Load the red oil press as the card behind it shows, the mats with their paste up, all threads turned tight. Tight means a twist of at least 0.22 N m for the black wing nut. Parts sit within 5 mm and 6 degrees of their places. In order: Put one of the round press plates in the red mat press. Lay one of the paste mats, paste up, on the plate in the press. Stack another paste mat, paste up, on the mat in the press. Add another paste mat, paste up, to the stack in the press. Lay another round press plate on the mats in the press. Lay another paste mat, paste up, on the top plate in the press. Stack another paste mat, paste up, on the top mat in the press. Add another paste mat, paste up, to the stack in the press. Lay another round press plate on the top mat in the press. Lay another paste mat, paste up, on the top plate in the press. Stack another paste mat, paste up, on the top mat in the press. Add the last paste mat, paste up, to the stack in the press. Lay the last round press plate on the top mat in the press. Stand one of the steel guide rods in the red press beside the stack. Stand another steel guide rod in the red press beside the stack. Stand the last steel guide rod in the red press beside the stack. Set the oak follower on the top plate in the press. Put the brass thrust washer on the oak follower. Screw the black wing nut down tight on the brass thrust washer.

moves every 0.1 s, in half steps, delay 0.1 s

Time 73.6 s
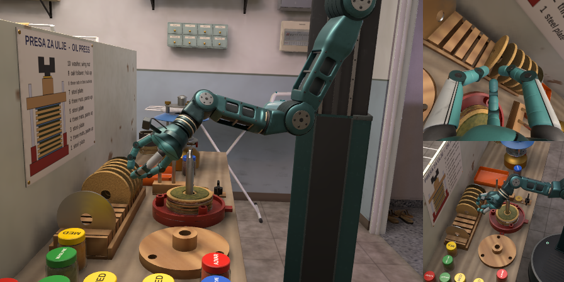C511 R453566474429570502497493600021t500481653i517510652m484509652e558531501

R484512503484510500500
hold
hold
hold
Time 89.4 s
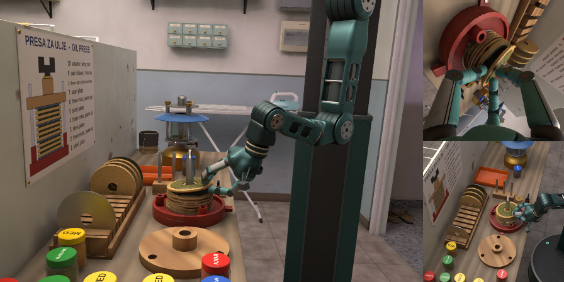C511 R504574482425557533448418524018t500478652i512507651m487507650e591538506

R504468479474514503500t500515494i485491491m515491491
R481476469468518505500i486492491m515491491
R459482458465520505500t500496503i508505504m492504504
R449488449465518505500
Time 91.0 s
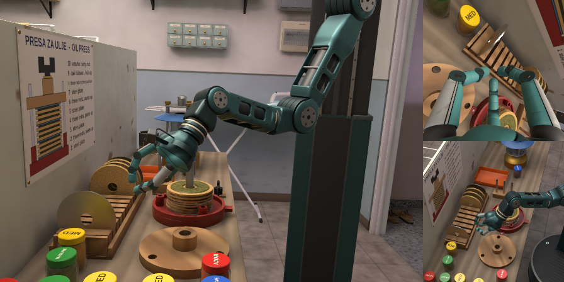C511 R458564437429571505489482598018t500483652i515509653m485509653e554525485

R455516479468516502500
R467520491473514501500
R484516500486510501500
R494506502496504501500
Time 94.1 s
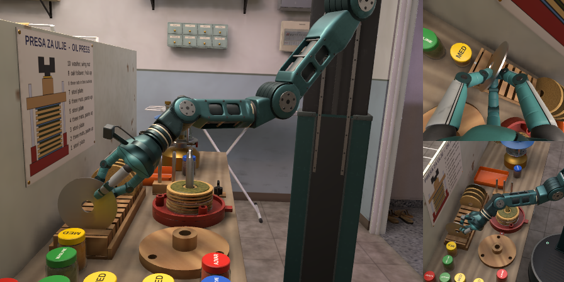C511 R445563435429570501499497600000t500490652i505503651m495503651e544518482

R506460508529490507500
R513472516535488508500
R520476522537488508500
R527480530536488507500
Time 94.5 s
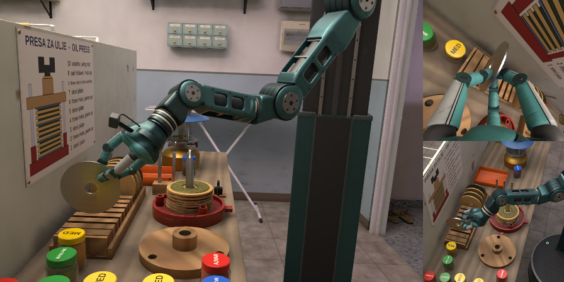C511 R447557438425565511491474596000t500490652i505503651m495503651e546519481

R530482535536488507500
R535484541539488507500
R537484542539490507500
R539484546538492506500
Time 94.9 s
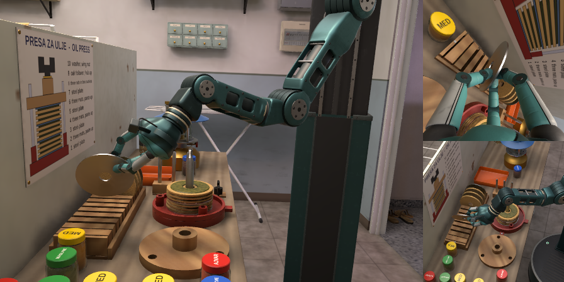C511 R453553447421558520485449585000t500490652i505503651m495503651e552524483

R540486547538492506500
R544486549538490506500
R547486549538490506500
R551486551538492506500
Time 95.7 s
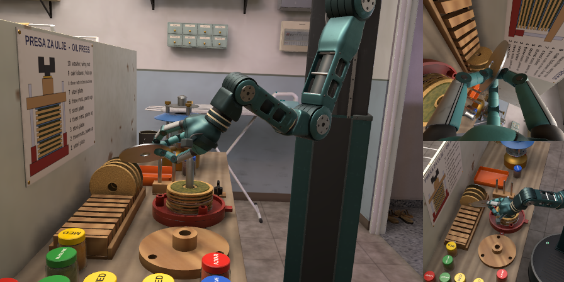C511 R474547468414536535481412544000t500490652i505503651m495503651e571534492

R579490557538494503500
R585492558538494503500
R586492556535494502500
R574494548530496502500
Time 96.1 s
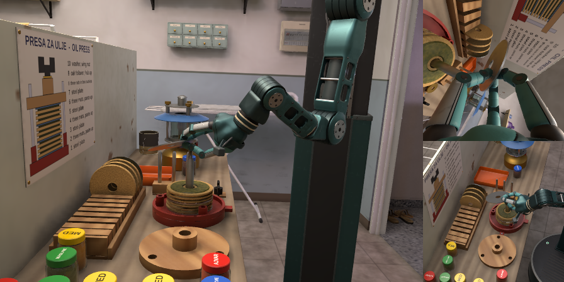C511 R491545480411526539480404519000t500490652i505503651m495503651e585537501

R554496536521498501500
R528498519511500501500
hold
R499500498501500502500
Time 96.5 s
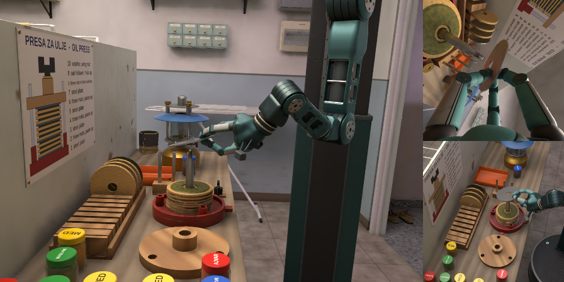C511 R498544485411522540481402509000t500490652i505503651m495503651e591538506

hold
R502502499
R503518497
R502538496
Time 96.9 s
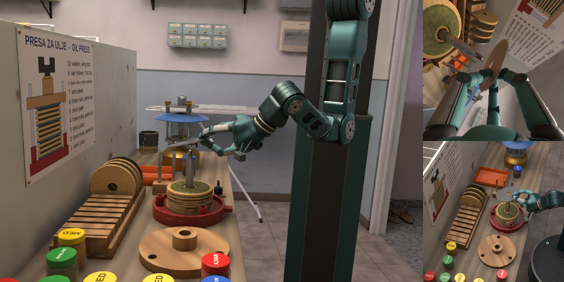C511 R498546485411521540481402509000t500490652i505503651m495503651e592538506

R500552497
R500558497
R500568500
R500572500
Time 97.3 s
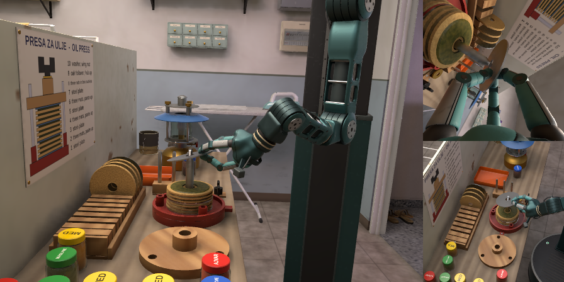C511 R498558484411521540481402509000t500490652i505503651m495503651e593538508

R501566502
R502554499500500497500t500525483i472484475m528484475
R500536500497500493500t500509495i489494493m511494493
R500520500493500485500t500499500i501500500m499500500
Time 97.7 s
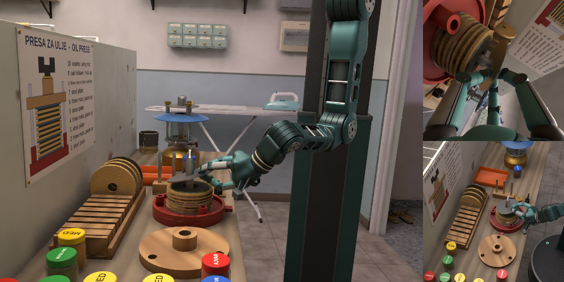C511 R498570484411523540479403509000t500489652i505503652m495503651e593538508

R498508501490500478500t500499500
R498502501489500473500t500499500i501501500m499501500
R497500500491500482500t500499499i501501499m499501499
R500500500t500496499i505503500m495503500
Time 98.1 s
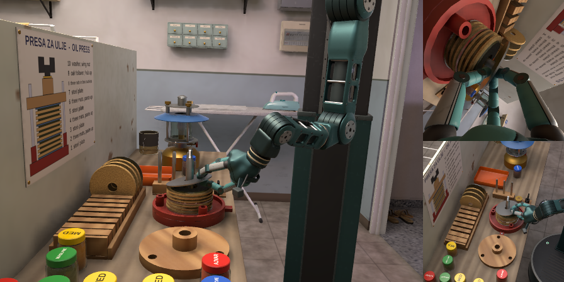C511 R498572484416539538464408516005t500485653i508504652m492504652e591538506

Rt500493498i509505500m492505500
Rt500493499m492505501
Rt500496499
R502500499497500493500t500498499m497502501
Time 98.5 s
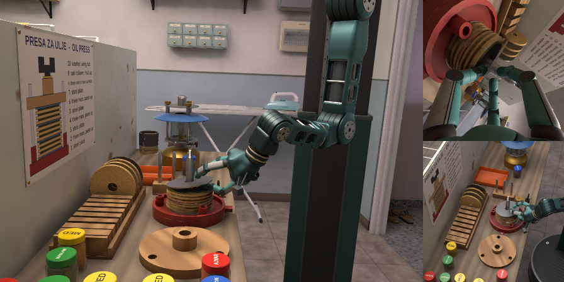C511 R498571484416539538464408517022t500477652i516509652m485509652e591538506

R502504499492500481500
R506502498490500475500t500500499
R517500492490500478500t500501500
R528494487492500483500t500502500i501500500
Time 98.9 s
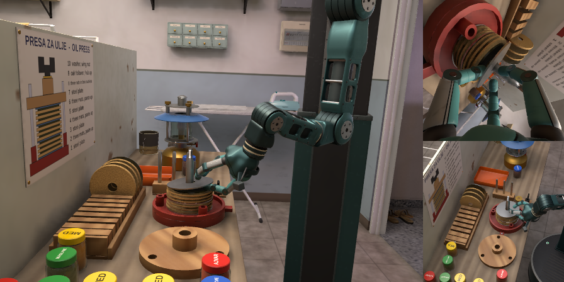C511 R500572483423554535451416522024t500476652i516509652m484510653e589538505

R536486484
R530478483493504498500t500502499i496498498m505497498
R514476486483514501500t500507497i490494495m510494495
R490478485473522501500i489494495m511494494
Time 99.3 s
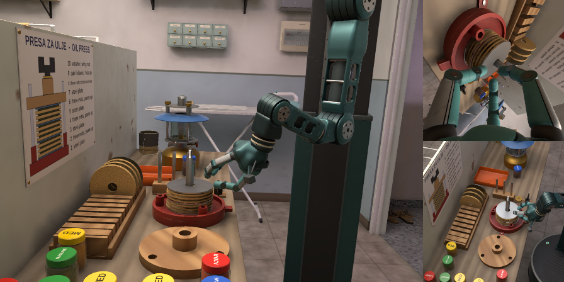C511 R506569480426558534449419530018t500479651i514508650m487507651e590538505

R465480479470524501500t500499501i503502502m496502501
R446482474468524502500t500497502i504503503m495503503
R436486474468522502500t500504499i496498498m503498498
R432486475468520505500t500499501i504502502m496503502
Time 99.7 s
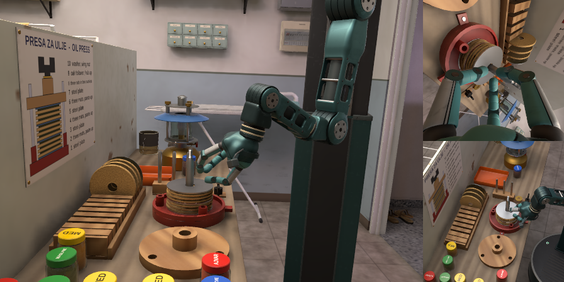C511 R496565475431565532458428555016t500480651i512507651m488507651e581537500

R428486478468520505500t500501500i499500500m501500500
R428486483468520505500t500498502i507504503m493504503
R427486489467520506500
R428488499467518506500
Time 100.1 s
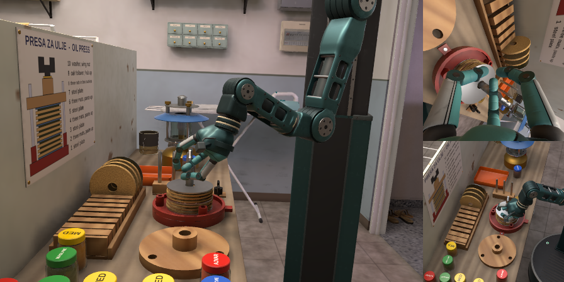C511 R481563472433569527470442575019t500480652i515508652m485509652e571534497

R430490512467518506500m498501501
R434494527466518509500
R437498540466518509500
R440502550467516506500
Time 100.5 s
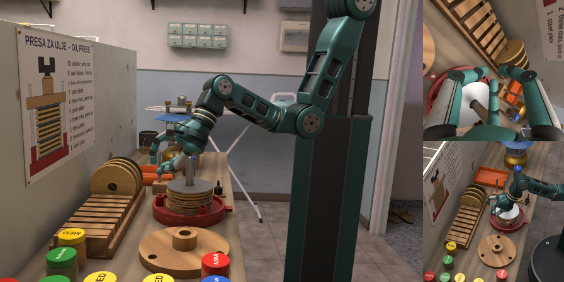C511 R466562477433572518485463592022t500480652i516509652m483510653e564533499

R443506556467514506500
R447512555465514508500
R452518549465514508500
R459522535467512506500
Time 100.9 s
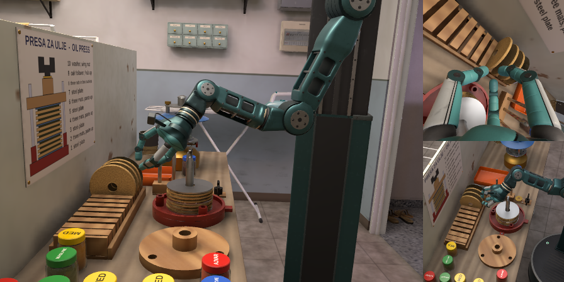C511 R456564487431572508495484599022t500480652i516509652m483510653e560531505

R468524521469510507500
R479520509478508505500
hold
R499502498
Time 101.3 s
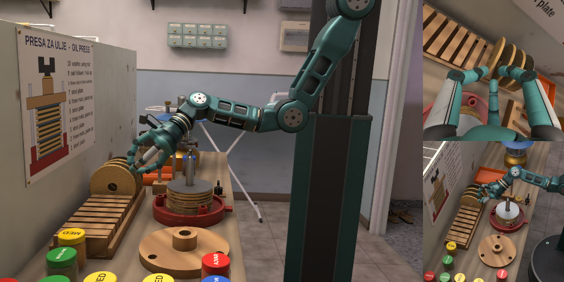C511 R451568489429571501501500600022t500480652i516509652m483510653e558531507

hold
hold
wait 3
R500502500
hold
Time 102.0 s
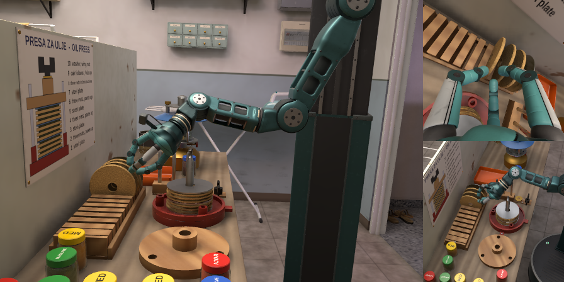C511 R451568489429571501500499600022t500480652i516509652m483510653e558531507

hold
hold
R488508502497500500500
R478518502496498501500t500502500i498499500m503499500
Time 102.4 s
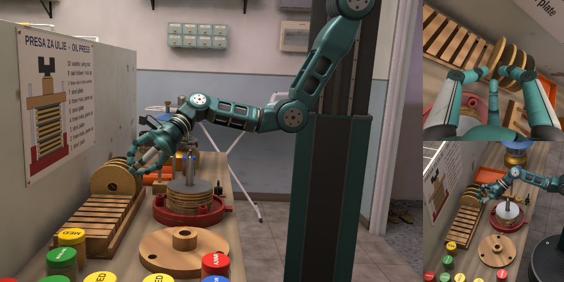C511 R450568489429571500500500600022t500480652i516509652m483510653e557530507

R473524501t500505500i496498500m504497500
R474524500
R483516501t500505500i496498500m505497500
Rt500499500i496498500m505497500
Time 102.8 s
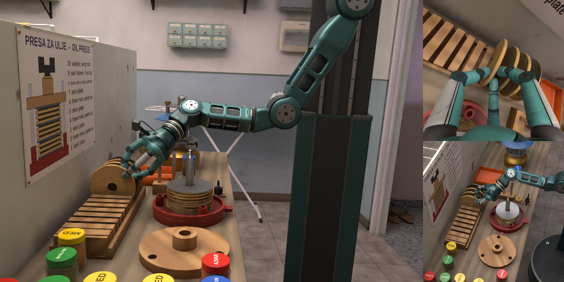C511 R445573489429570499499501600014t500484653i513508652m487508653e552528507

Rt500499500i501500500m505497500
Rm506497499
Rm506496499
Rm506496499
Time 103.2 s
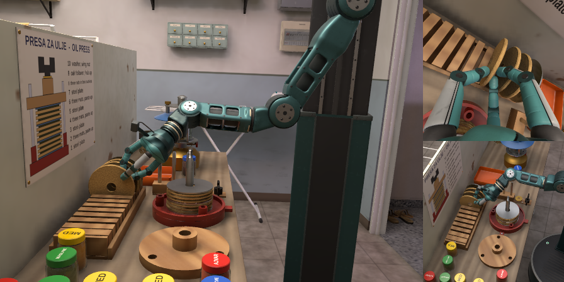C511 R445573489429570499499501600013t500482653i513508652m491505653e552528507

Rt500507497i493496497m508495495
Rt500513494i485492492m514492490
R502496499t500518491i481489488m519489485
R500478500i486492491m518490487
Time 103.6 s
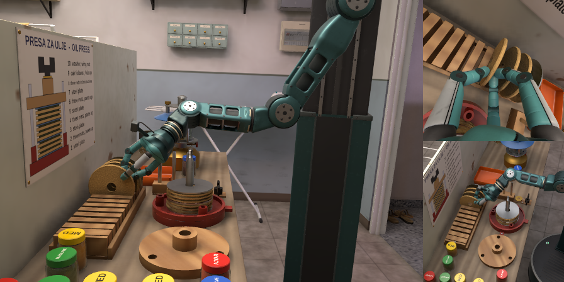C511 R445573489429570499499501600004t500483653i507504649m494503652e552528507

R500456500i487493492
R500438500503500500500
R502434499507498499500
R505444493517492502500
